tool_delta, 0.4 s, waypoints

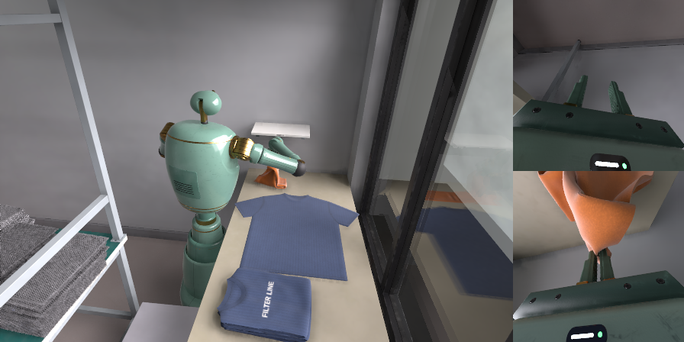R 137 898 1845, 6 82 57, -99 -1 13, 7. L -295 1064 1849, 13 95 28, -90 0 44, 39. Base. Camera 1877, 0 47 88, 100 -1 0

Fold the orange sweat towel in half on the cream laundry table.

R492420488496499504497 L500500500 B500500500
